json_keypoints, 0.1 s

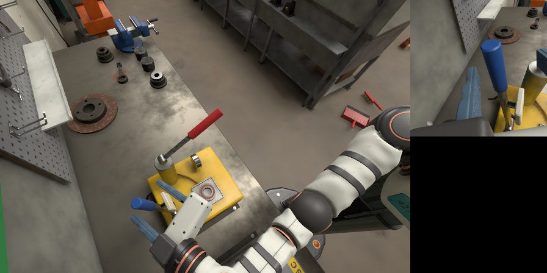R 641 -311 344, 37 -88 -29, -89 -43 16, 72. Camera 559 -208 773, -27 -41 -87, -86 52 3
{"arm": {"points": [596.2, -204.8, 378.6, 681.7, -290.8, 336.3, 600.2, -330.3, 351.4]}}

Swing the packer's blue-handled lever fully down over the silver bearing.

{"arm": {"points": [599.3, -222.7, 372.3, 685.2, -308.3, 330.0, 603.9, -348.1, 344.9]}}
